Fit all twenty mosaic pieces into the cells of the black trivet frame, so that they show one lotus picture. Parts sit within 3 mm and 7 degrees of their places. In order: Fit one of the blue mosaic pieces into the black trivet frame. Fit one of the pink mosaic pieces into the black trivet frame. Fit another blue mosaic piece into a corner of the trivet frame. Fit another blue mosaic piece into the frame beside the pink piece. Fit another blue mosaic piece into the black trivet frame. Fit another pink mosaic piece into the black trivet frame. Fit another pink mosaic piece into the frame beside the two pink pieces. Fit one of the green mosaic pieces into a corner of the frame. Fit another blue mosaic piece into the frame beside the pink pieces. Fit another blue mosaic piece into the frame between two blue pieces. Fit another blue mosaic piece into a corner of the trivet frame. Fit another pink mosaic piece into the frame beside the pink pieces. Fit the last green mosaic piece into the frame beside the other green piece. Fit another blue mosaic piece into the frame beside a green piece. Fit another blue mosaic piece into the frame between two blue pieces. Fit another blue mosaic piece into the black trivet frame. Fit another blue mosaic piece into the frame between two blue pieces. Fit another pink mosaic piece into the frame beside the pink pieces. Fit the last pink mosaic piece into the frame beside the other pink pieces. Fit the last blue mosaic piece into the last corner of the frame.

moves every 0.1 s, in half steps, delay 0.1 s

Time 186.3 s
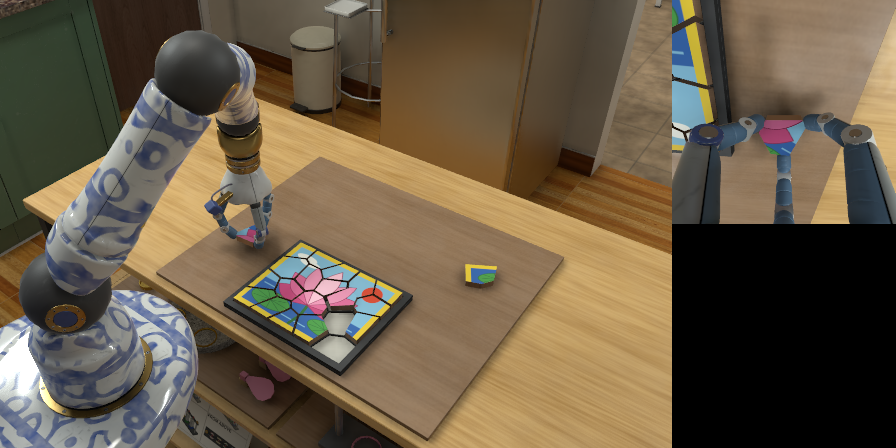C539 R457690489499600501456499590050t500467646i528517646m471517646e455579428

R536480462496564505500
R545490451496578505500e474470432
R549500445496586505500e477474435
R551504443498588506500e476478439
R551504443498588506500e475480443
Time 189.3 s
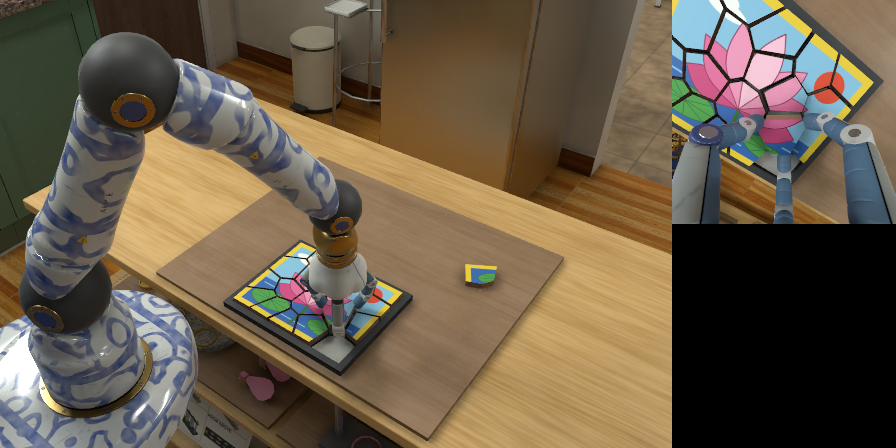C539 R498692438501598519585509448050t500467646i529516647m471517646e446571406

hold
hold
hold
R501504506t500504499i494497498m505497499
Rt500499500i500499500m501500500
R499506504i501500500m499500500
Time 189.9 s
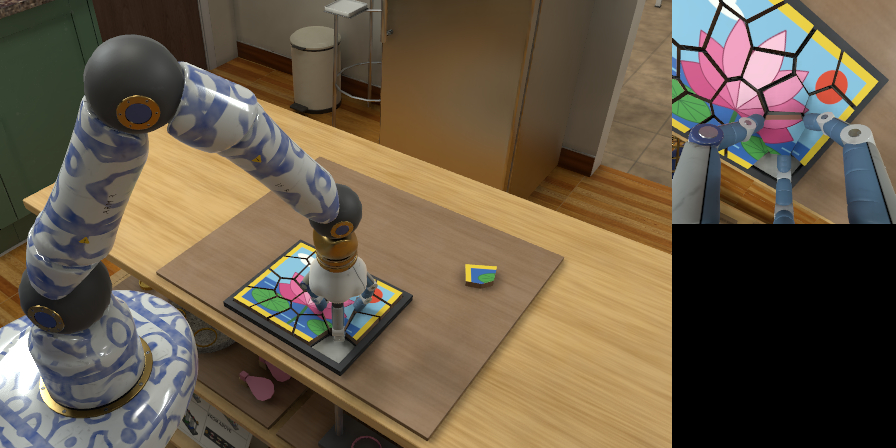C539 R498693438501598519585509448051t500466646i529516647m470517647e446571406

R499502504t500499500i502501500m499501500
R499488504t500498500m498501500
R501472506500498500500t500497500i502502500m498502500
R500468507500488500500t500495500i505503500m496503500
R500472510499476502500
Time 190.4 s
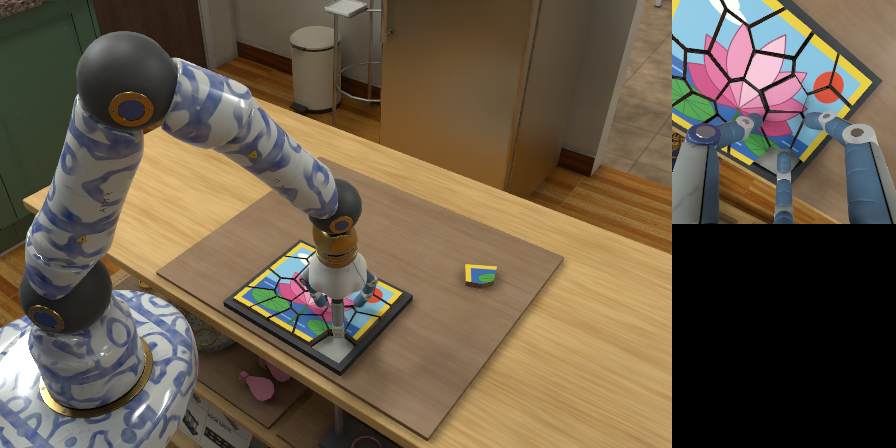C539 R498689438502598520586509450058t500463647i532518647m468519647e443570406

R501482516499458502500
R501492518500444500500
R501500521502430501500
R501504521500424503500e544526465
R500506523499422502500e545528467
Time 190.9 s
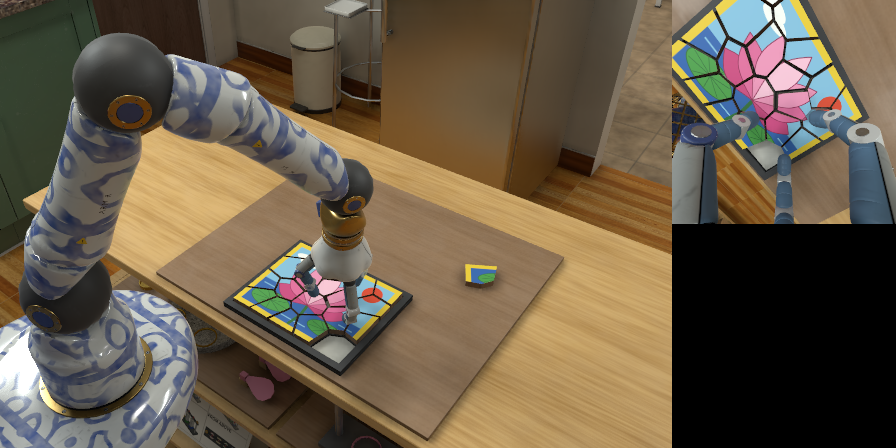C539 R498685441490598518600509502065t500460646i536520647m465521647e447572403

R500504523499420502500
R499504524499420502500
R500506523500424503500
R500508523500432503500
R500510520500442500500
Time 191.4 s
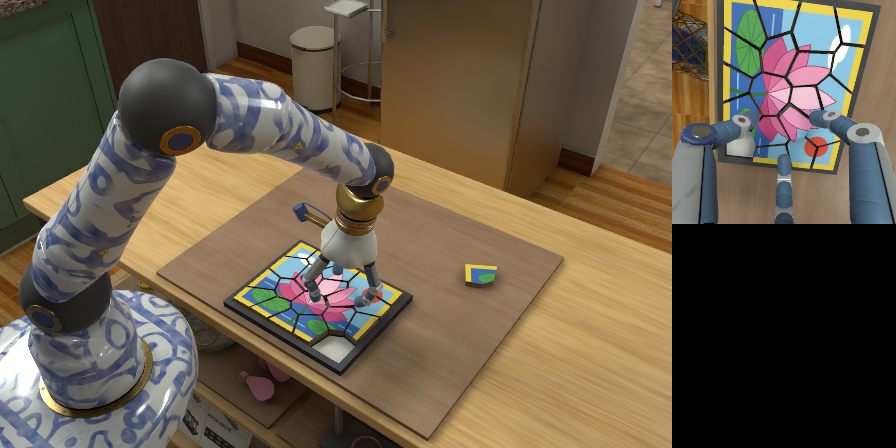C539 R497685446481598508579510561065t500460646i536520647m465521647e457578403

R499510514500458500500
R498508509500476500500
R501506506498490499500
hold
hold
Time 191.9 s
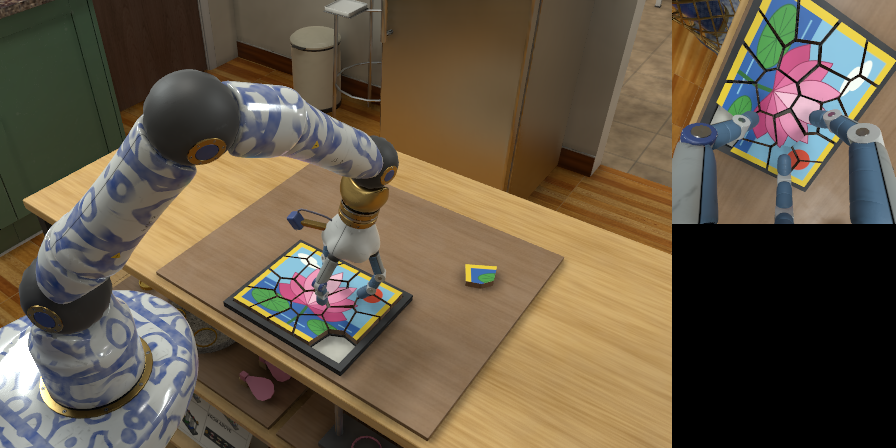C539 R497686447480598503559510580065t500460646i536520647m465521647e459580404

hold
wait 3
R500510503502500501500
R500518503
R500518503500500503500
R500516503
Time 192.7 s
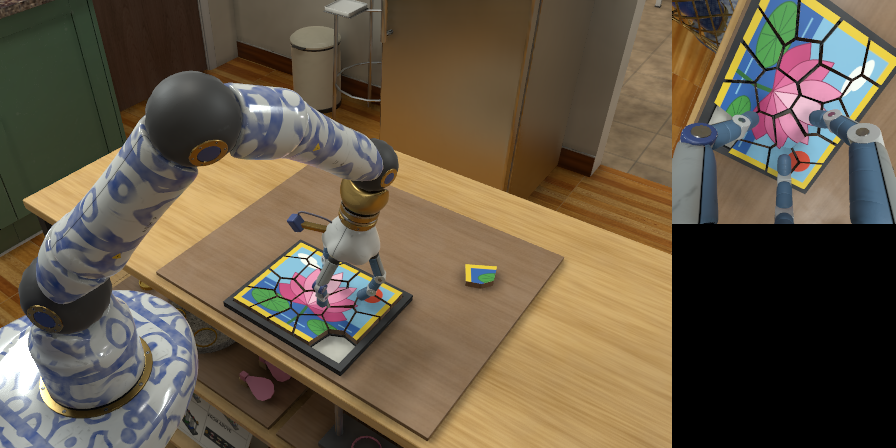C539 R497688447479598504560510580065t500460646i536520647m465521647e461581404

R500512503
R498510503
R496506505
R496504505
R495504504
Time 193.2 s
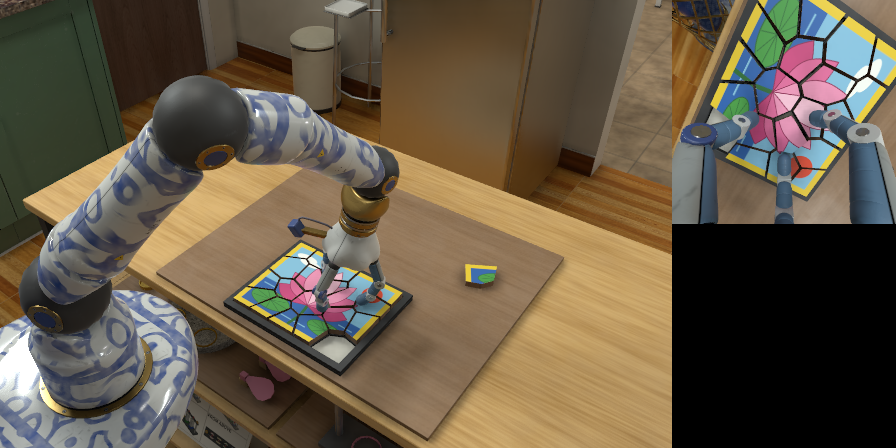C539 R497690447479598504559510580065t500460646i536520647m465521647e461581404

R494504505
hold
R496504505500500500500m500499500
R496504505
hold
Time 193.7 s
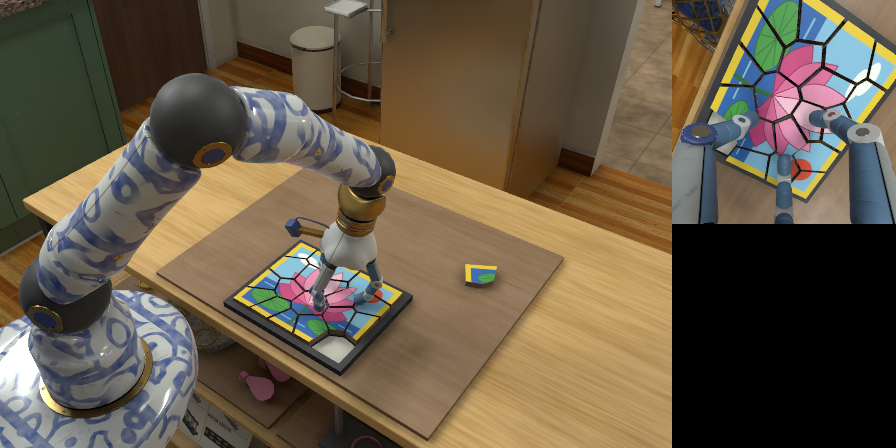C539 R496690447479598504560510580065t500460646i536520647m465521647e461581404

hold
Rm500500499
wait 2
R499486504t500496500i503502499m496502500
R502470504500502500500i503502500
R517472508501508498500m497502501
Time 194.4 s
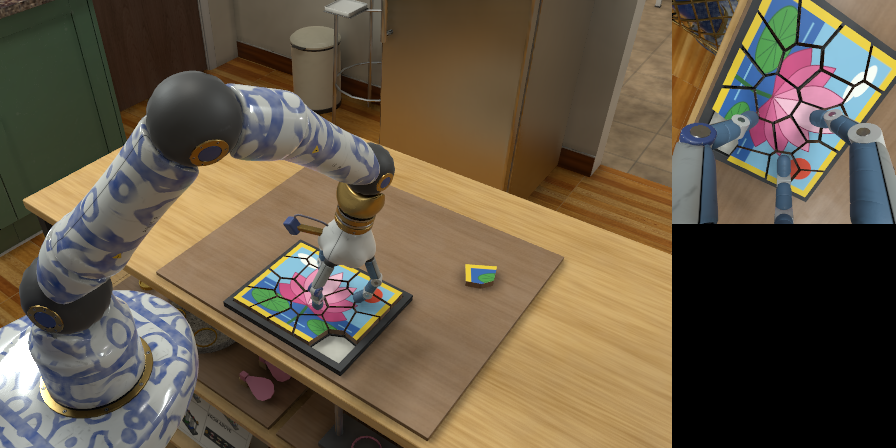C539 R496686448479598504560509579070t500457646i537521647m462521646e459579404

R536484512500514497500i501501500e510508477
R561494522498524496500e526522485
R584500528496534492500e537532498
R603502533496542489500
R615502537496546489500
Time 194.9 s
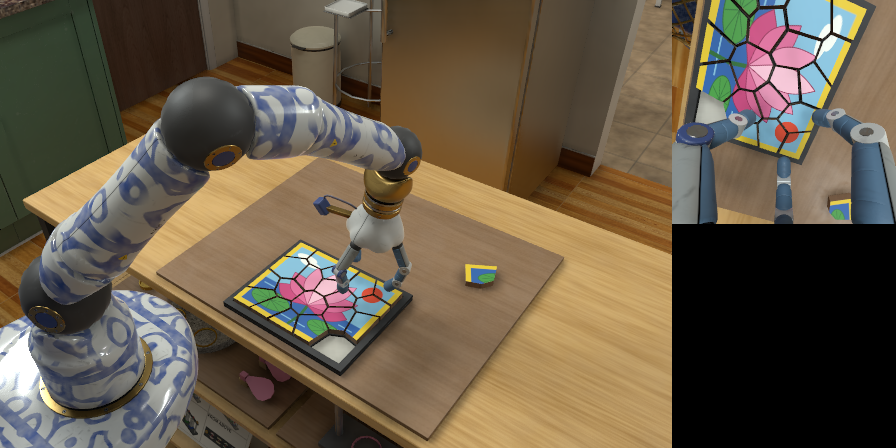C539 R516683453486599507581507559073t500456646i538522647m461522647e465585407

R619504538494548488500
R619504538494548488500
R618502539492548487500
R617506538491548488500
R605522537493542490500
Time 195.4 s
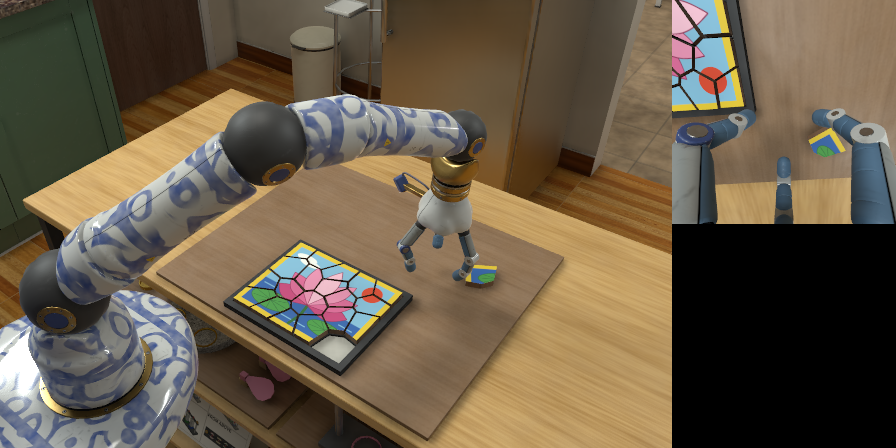C539 R545683461495600505597503523073t500456646i538522647m461522647e478602422

R589538532494536491500
R562538524496524492500
R537530518496514495500
R516518509498508496500
R505510504
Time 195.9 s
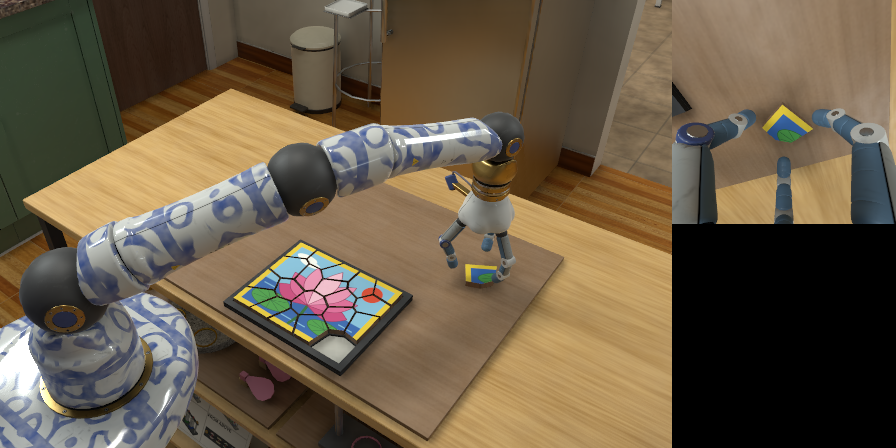C539 R560690466500600502600500502073t500456646i538522647m461522647e485622433

hold
hold
hold
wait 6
R500512500t500505500i496498500m505498500
R501522498499500502500
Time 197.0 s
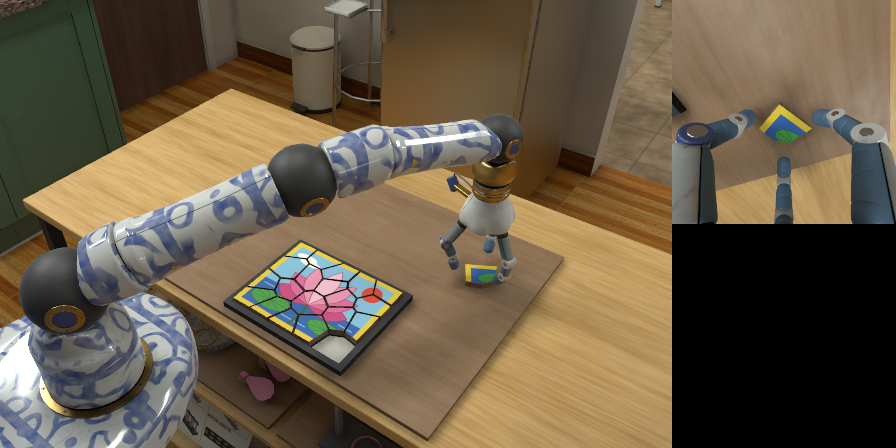C539 R560690466501600502600499502073t500456646i538522647m461522647e485621433

R501528498t500505500i496498500m505497500
R499526502t500505500i496497500m505497500
R498520503t500505500i496497500m505497500
R498512503t500505500i496497500m505497500
Rt500505500i495498500m505497500
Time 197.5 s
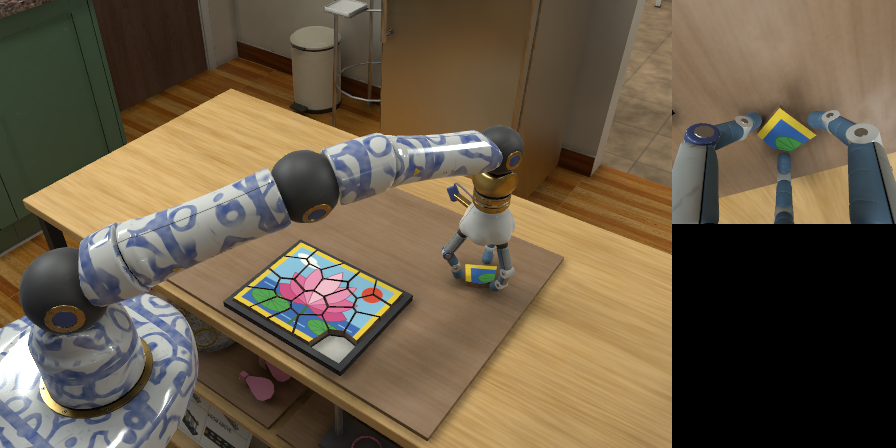C539 R560696465500600502600500502055t500465647i532518647m470518647e486624433

R500504503t500505500i495498500m505497500
Rt500505500i495498500m505497500
Rt500501500i496497500m505497500
Rt500502499i498498499m503498498
Rt500505498i494496498m507496497
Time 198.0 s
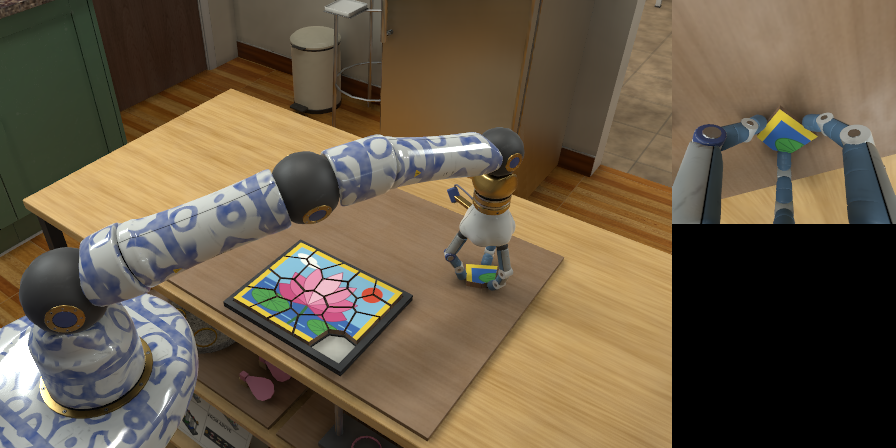C539 R560696465500600502600500502047t500469647i528516647m473516648e486624433

Rt500509497i489494496m511493495
Rt500509497i488494496m512493496
R498500503
R498486503
R497470500500498500500
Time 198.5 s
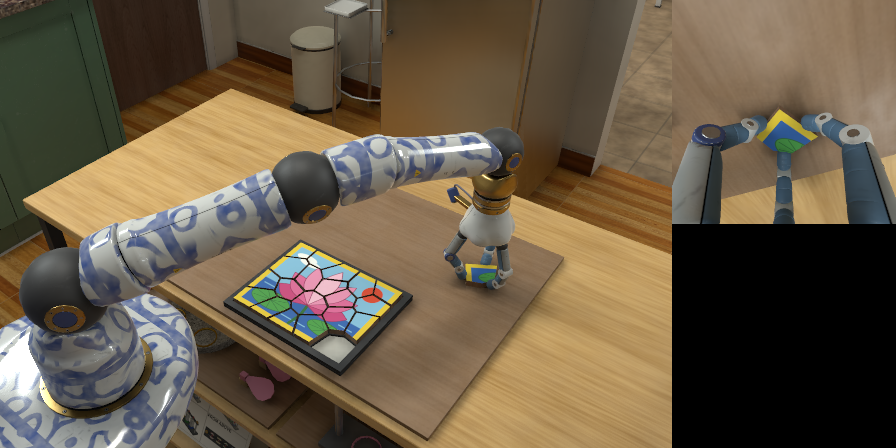C539 R560695465500600502600500502045t500470646i527515646m474515647e485623433

R489466494500488500500
R475472486498474499500
R458476476498454499500e488424430
R445480466496438499500e480420417
R434490458496424499500e472420414
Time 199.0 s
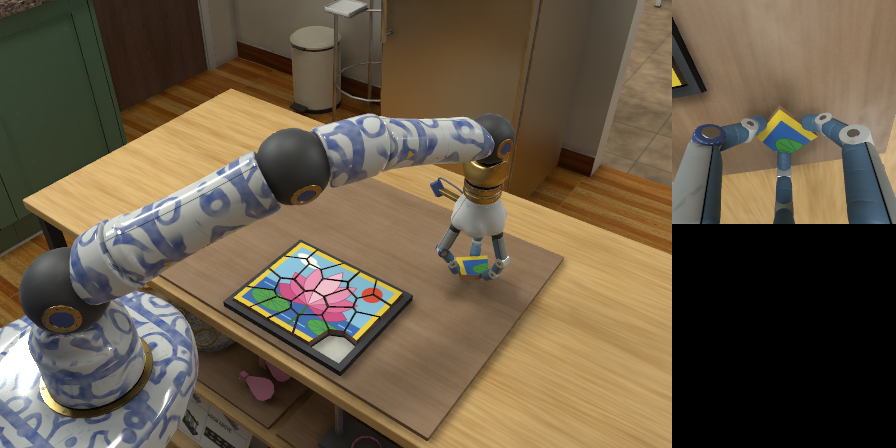C539 R552687460502600501594498533045t500470646i527515646m474515647e481607424

R428500456497416498500e466426412
R425504453498412499500
R423504452498412499500
R422504454498412499500
R422502454500412497500
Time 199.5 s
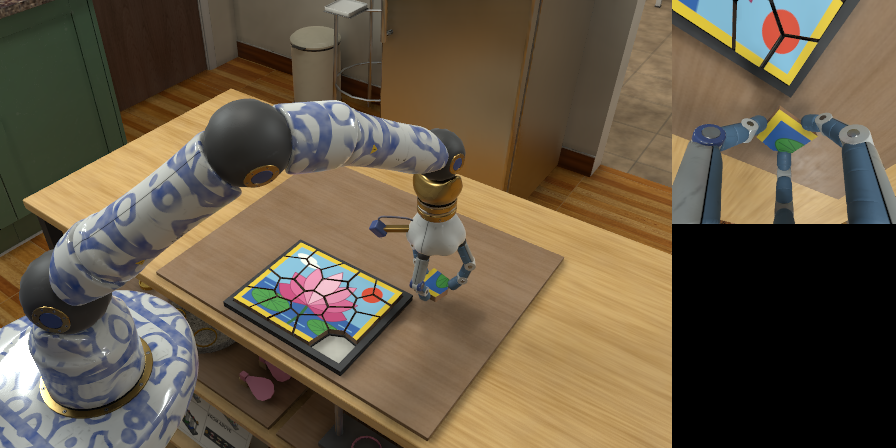C539 R533687447506600502543496590045t500470646i527515646m474515647e469589407

R425504453501412498500
R425504453501412498500e459478406
R425504453501412498500
R425504453503410500500
R425504456504412501500
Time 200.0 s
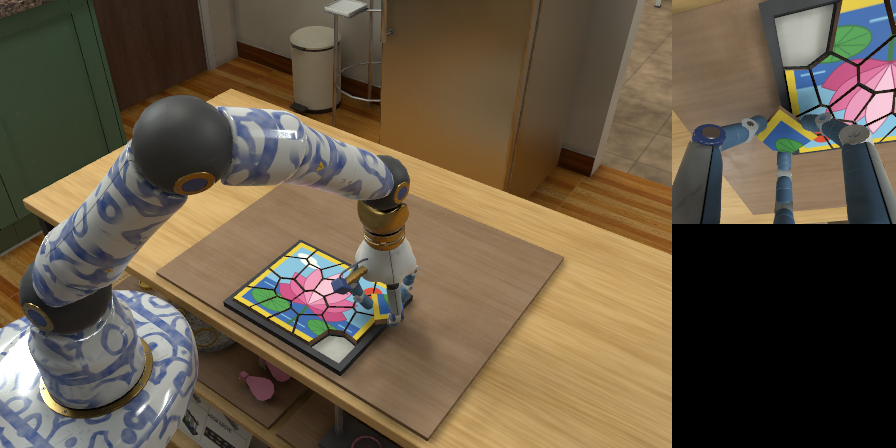C539 R513687434506599508464494593045t500470646i527515646m474515647e456580390

R428504456504414501500e458506403
R436506462502422501500e466516406
R446508469502434501500e473522417
R463510479502454501500i488496496m511492496
R477508487502472501500
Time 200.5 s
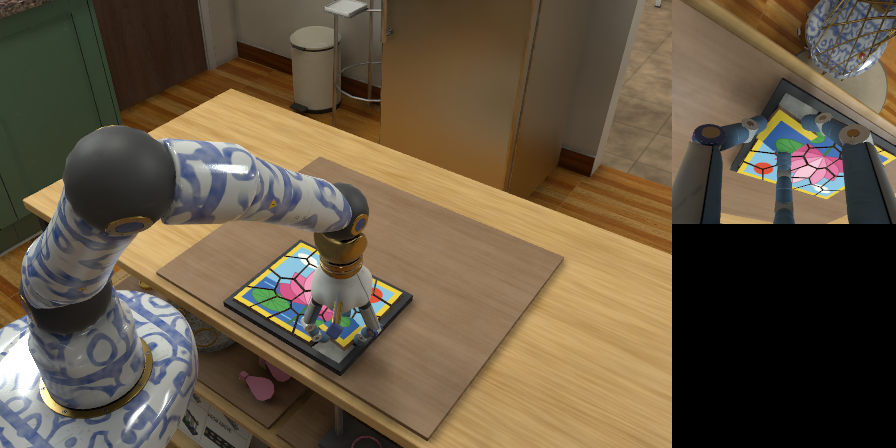C539 R498688424500599512415494553045t500470646i527515646m474515647e447580375

R491506498500488503500
R498504503
hold
hold
R499502504500500500500i490494497m512494496
hold
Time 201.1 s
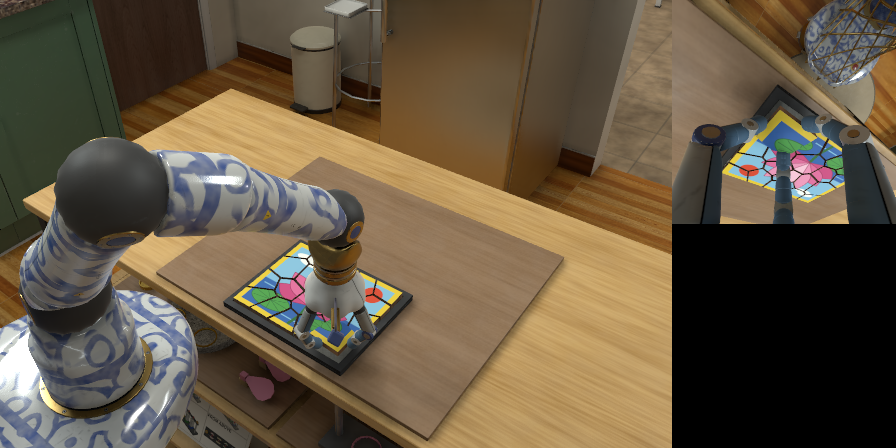C539 R496688423498599513413492548045t500470646i526516646m473515647e447581373

hold
R501510506500496500500
R501518508500494503500
R501522508
R501520506
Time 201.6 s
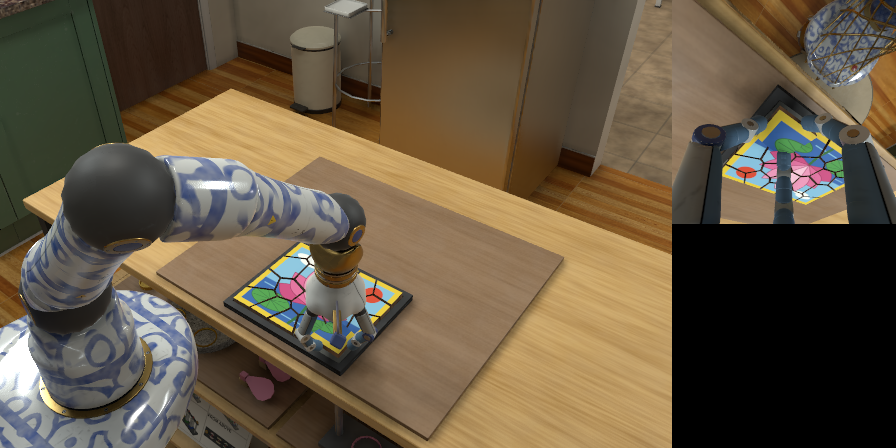C539 R496691424497599513412491546045t500470646i527515646m474515647e449583373

R499516504
R499512504
hold
R500504503
hold
hold
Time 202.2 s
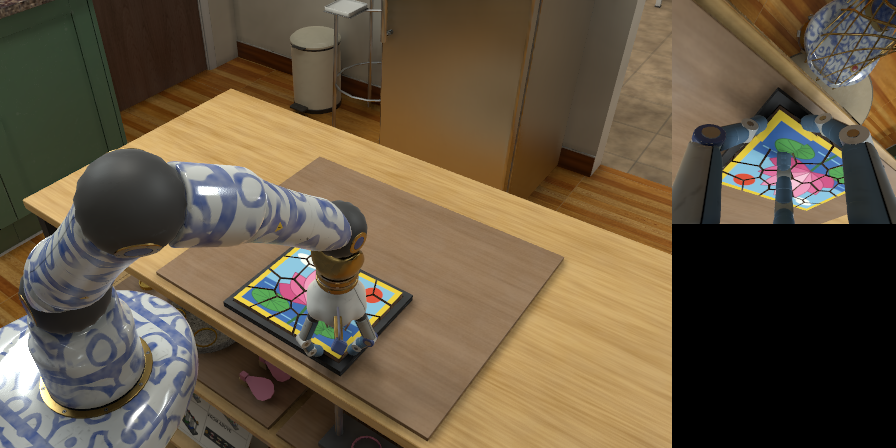C539 R496692424497599513412491546045t500470646i527515646m474515647e450583373

R499504504t500506499i492496497m509495497
R499506504t500502499i497499499m503498499
Rt500499500i501500500m499500500
R501502506t500499500i501501500m499501500
R501488506t500498500i501501500m498501500
R498476506t500498500i502501500m498501500
